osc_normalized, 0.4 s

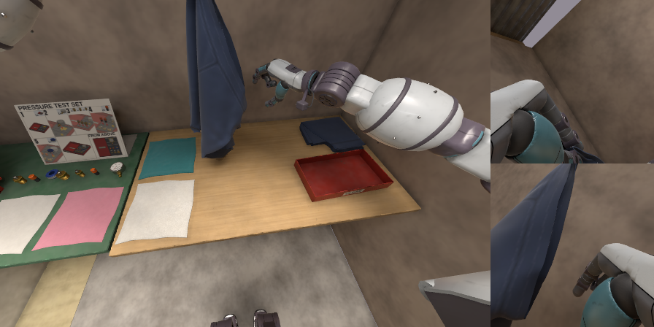R 732 -138 397, 52 38 -76, 63 43 64, 46, tips 21 13 153, 21 103 154, 9 54 93. L 709 29 687, 19 -69 -70, -18 68 -71, 0, tips 19 -45 154, 29 -62 155, 6 -61 155. Base. Camera 158 -9 694, 64 -7 -77, -12 -99 0

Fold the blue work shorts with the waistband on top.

[0.000, 0.000, 0.000, 0.000, 0.000, 0.000, 0.23, 0.000, 0.000, 0.000, 0.000, 0.000, 0.000, 0.000, 0.000, 0.000, 0.000, 0.000, 0.000, 0.000, 0.000, 0.000, 1.00, 0.000, 0.000, 0.000, 0.000, 0.000, 0.000, 0.000, 0.000, 0.000, 0.000, 0.000, 0.000]
